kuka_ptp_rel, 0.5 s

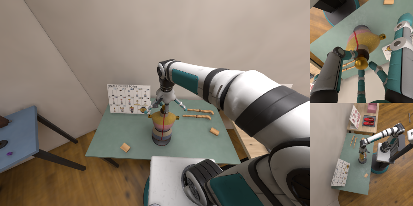R joints -25 -10 120 -2 69 19, 402 151 421, 3 -2 -100, 99 11 2, 41, tips 0 -29 146, 111 -36 131, 17 23 146, -17 23 146, -113 -37 129. Torso joints 674. Base. Camera 19 191 897, 66 3 -75, 5 -100 0

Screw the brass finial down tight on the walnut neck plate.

PTP_REL {A1 0.42, A2 -0.02, A3 0.02, A4 0.43, A5 -0.19, A6 -56.59}
GRIP(41.7)
SET_index({index_x 1.0, index_y -0.3, index_z -0.9})
